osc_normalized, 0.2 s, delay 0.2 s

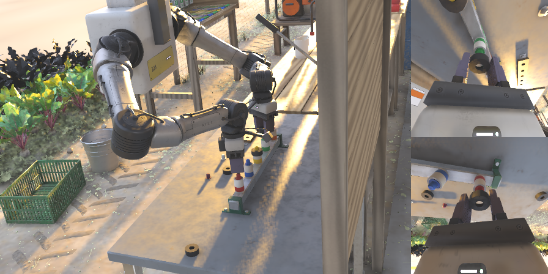R 417 -257 140, 0 0 -100, 28 -96 0, 38. L 433 27 139, 0 0 -100, -81 58 0, 38. Camera 855 -1531 837, -35 85 -40, 94 33 -12

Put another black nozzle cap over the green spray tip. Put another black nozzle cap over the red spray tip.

[-0.001, -0.005, -0.082, 0.000, 0.000, 0.016, 0.45, 0.000, 0.001, -0.082, 0.000, 0.000, 0.000, 0.44]
